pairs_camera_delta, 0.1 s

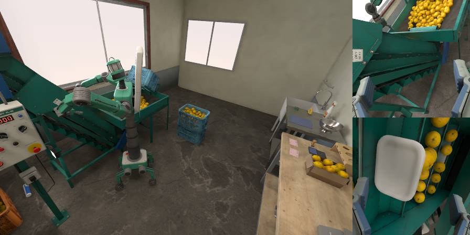R -1239 -189 1907, -19 87 45, 53 -29 80, 116. L -940 -61 1353, -21 -6 97, 93 29 22, 116. Base. Camera 1045, 7 -84 -53

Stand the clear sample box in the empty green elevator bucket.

R: position x=+39 y=-32 z=+3 rotation rx=+4.0 ry=-1.7 rz=+5.1 | L: position x=+0 y=+0 z=+0 rotation rx=+0.0 ry=-0.1 rz=+0.0 | base forward=+0 left=+0 turn_left=+0.0
